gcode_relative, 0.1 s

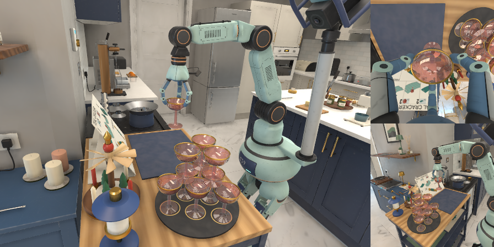R 487 -9 323, 1 -1 -100, 51 86 0, 78, tips 0 -47 146, 40 24 147, -41 24 146. Base. Camera 792 816 585, -36 -85 -38, -93 37 6

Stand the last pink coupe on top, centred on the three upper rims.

G91 G1 X0.1 Y22.5 Z9.1 A0.0 B0.0 C0.0 S63.1
